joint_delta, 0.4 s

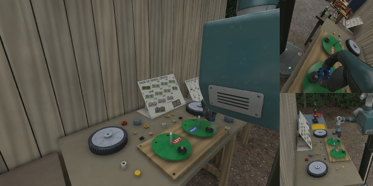R joints -38 43 30 130 88 -89 -73, 237 -266 127, 1 0 -100, 9 100 1, 29, tips 16 23 125, 24 66 126, 7 67 125, -10 43 56, -22 41 51. Torso joints 780. Base. Camera -76 431 501, 77 -56 -31, -60 -80 -5

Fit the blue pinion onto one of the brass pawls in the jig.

R508505446465480509430486t501516496i498490497m500494498r500500500l500500500 B500500500
